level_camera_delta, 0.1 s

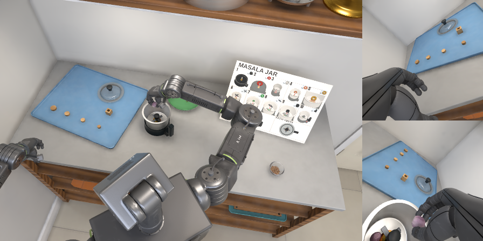R -73 930 695, 0 100 0, -82 0 57, 15, tips 12 26 104, 20 54 106, 5 54 105, -8 35 47, -18 35 43. L -508 942 448, 0 100 -1, 18 -1 -98, 44, tips 13 -11 105, 20 -68 105, 5 -68 105, -8 -34 55, -18 -33 50. Base. Camera 1082, 4 83 55, 100 -5 0

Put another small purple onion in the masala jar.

R497515487500514500486t502512496i499492498m500496498r500499501l500500500 L500500500500500500501t500500500i500500500r500500499l501500499 B500500500
